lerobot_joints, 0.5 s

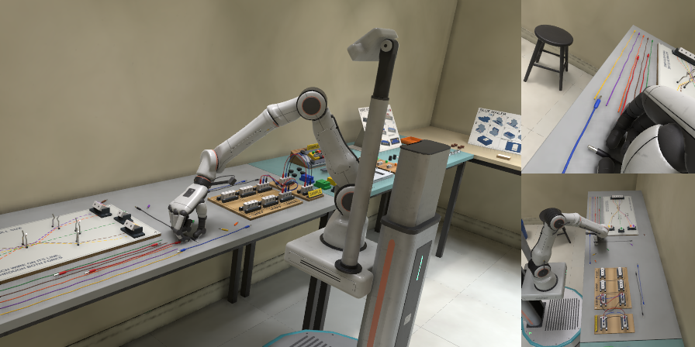R joints -33 25 109 40 53 -107, 418 412 -3, -17 0 -98, 0 100 0, 5, tips 24 48 154, 25 86 156, 9 61 105, -14 57 94, -30 56 85. Torso joints 414. Base. Camera -763 1511 785, 61 -73 -31, -74 -66 12
{"j1.pos": -33.3, "j2.pos": 24.8, "j3.pos": 109.3, "j4.pos": 40.4, "j5.pos": 52.8, "j6.pos": -106.6, "grip.pos": 4, "thumb_x.pos": 24.1, "thumb_y.pos": 47.5, "thumb_z.pos": 154.3, "index_x.pos": 25.1, "index_y.pos": 86.3, "index_z.pos": 156.4, "middle_x.pos": 8.7, "middle_y.pos": 61.2, "middle_z.pos": 105.3, "ring_x.pos": -13.9, "ring_y.pos": 57.2, "ring_z.pos": 93.6, "little_x.pos": -30.0, "little_y.pos": 55.7, "little_z.pos": 84.6, "t1.pos": 413.9, "forward.pos": 0.0, "left.pos": 0.0, "turn_left.pos": 0.0}

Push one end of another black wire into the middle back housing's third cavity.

{"j1.pos": -33.4, "j2.pos": 24.9, "j3.pos": 109.3, "j4.pos": 40.2, "j5.pos": 52.5, "j6.pos": -106.2, "grip.pos": 0, "thumb_x.pos": 24.2, "thumb_y.pos": 53.5, "thumb_z.pos": 154.3, "index_x.pos": 25.5, "index_y.pos": 77.4, "index_z.pos": 156.5, "middle_x.pos": 8.3, "middle_y.pos": 61.9, "middle_z.pos": 105.3, "ring_x.pos": -14.0, "ring_y.pos": 56.5, "ring_z.pos": 93.0, "little_x.pos": -30.3, "little_y.pos": 55.6, "little_z.pos": 84.4, "t1.pos": 413.8, "forward.pos": 0.0, "left.pos": 0.1, "turn_left.pos": 0.0}
